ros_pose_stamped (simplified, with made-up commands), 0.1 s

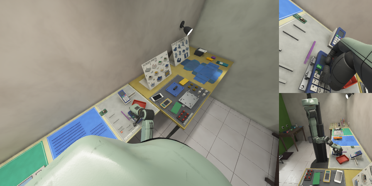R 336 320 35, 3 10 -99, 22 97 10, 0, tips 22 43 124, 24 73 131, 8 52 89, -13 48 79. Base. Head 40 52. Camera 83 44 807, 48 40 -78, 64 -76 0
pose: {position: {x: 0.3363, y: 0.3198, z: 0.0350}, orientation: {x: 0.113, y: 0.992, z: 0.052, w: 0.010}}
gripper: {position: 0.0000}
thumb: {thumb_x: 0.0218, thumb_y: 0.0432, thumb_z: 0.1241}
index: {index_x: 0.0238, index_y: 0.0728, index_z: 0.1312}
middle: {middle_x: 0.0080, middle_y: 0.0518, middle_z: 0.0887}
ring: {ring_x: -0.0135, ring_y: 0.0484, ring_z: 0.0789}
base: {forward: 0.0000, left: 0.0000, turn_left: 0.000}
head: {pan: 0.701, tilt: 0.901}

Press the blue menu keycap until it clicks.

pose: {position: {x: 0.3367, y: 0.3219, z: 0.0151}, orientation: {x: 0.112, y: 0.992, z: 0.055, w: 0.007}}
gripper: {position: 0.0049}
thumb: {thumb_x: 0.0218, thumb_y: 0.0382, thumb_z: 0.1311}
index: {index_x: 0.0235, index_y: 0.0726, index_z: 0.1310}
middle: {middle_x: 0.0080, middle_y: 0.0520, middle_z: 0.0890}
ring: {ring_x: -0.0134, ring_y: 0.0484, ring_z: 0.0790}
base: {forward: 0.0002, left: 0.0000, turn_left: 0.000}
